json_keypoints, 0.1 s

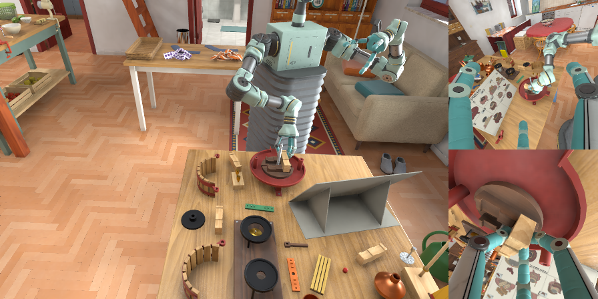R 490 -246 107, 49 -24 -84, 37 93 -5, 23, tips 0 -30 152, 11 8 146, -12 8 146. L 424 78 541, 23 -92 -32, -90 -32 28, 142, tips 0 82 147, 71 -41 147, -71 -41 147. Base. Camera 1367 -901 940, -74 28 -61, 34 94 3
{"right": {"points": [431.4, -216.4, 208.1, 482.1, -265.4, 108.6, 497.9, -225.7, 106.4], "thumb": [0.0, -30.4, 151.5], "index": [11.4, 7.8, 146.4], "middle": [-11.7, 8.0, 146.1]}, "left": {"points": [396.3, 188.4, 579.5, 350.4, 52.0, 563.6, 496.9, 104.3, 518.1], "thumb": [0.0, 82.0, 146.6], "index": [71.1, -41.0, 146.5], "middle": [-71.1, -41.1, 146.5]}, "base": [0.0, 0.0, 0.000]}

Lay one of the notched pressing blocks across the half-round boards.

{"right": {"points": [433.5, -212.1, 208.6, 485.0, -256.8, 108.9, 496.5, -230.9, 107.3], "thumb": [0.0, -12.5, 146.5], "index": [7.3, -3.4, 142.5], "middle": [-6.2, -4.1, 140.9]}, "left": {"points": [396.2, 188.5, 579.5, 350.4, 52.0, 563.6, 496.9, 104.4, 518.1]}}
